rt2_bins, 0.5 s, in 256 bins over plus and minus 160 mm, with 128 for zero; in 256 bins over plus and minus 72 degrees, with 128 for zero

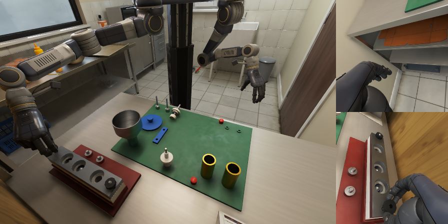R 476 -656 931, 4 -1 -100, 95 30 3, 22, tips 14 29 124, 23 65 125, 6 66 125, -10 44 55, -22 42 51. L 302 269 833, -9 0 -100, -100 0 9, 96, tips 15 12 123, 21 -106 124, 4 -106 125, -13 -107 122, -28 -104 102. Base. Camera 898 -341 1321, -76 17 -63, 26 96 -6

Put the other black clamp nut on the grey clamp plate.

0 127 128 121 128 128 128 237 128 128 128 128 128 128 128 128 128 128 128 128 128 128 128 128 128 128 128 128 128 0 128 128 128 128 128 128 128 128 128 128 128 128 128 128 128 128 128 128
